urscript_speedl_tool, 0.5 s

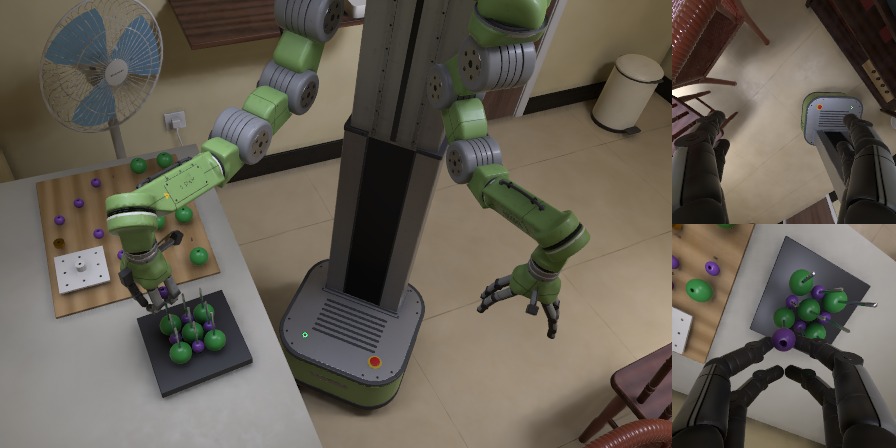R -284 1002 679, 0 100 1, 81 0 -59, 19, tips 18 -17 147, 18 18 146, -18 8 144, -18 -8 144. L 467 1005 687, 0 100 0, -93 0 37, 126, tips 18 74 147, 18 -74 147, -18 -74 147, -18 74 147. Base. Camera 1993, 6 74 67, 100 -8 0

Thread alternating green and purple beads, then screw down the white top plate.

speedl(in_tool([0.000, 0.000, 0.050, 0.00, 0.00, 0.00]), a=5) # right
rq_move(246) # right
set_thumb([0.000, 0.000, 0.000]) # right
set_index([0.000, 0.000, 0.000]) # right
set_middle([0.000, 0.000, 0.000]) # right
set_ring([0.000, 0.000, 0.000]) # right
speedl(in_tool([0.000, 0.000, 0.000, 0.00, 0.00, 0.00]), a=5) # left
rq_move(0) # left
set_thumb([0.000, 0.000, 0.000]) # left
set_index([0.000, 0.000, 0.000]) # left
set_middle([0.000, 0.000, 0.000]) # left
set_ring([0.000, 0.000, 0.000]) # left
set_base([0.000, 0.000, 0.000])
